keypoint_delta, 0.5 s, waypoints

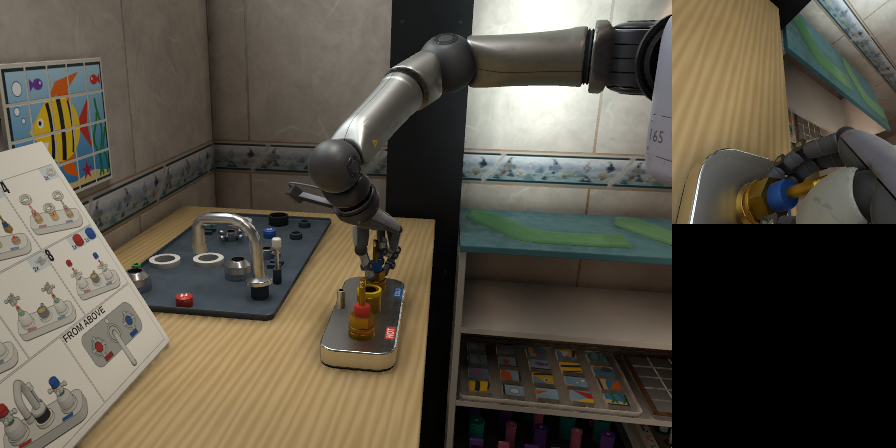R 59 342 885, 0 100 0, 71 0 70, 18, tips 5 25 103, 21 55 104, 5 57 104, -9 36 47. Base. Camera 396, 0 29 96, 100 -1 0

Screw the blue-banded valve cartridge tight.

R501500501487499500513500496t501495500i500506501m500505500r501499501 B500500500
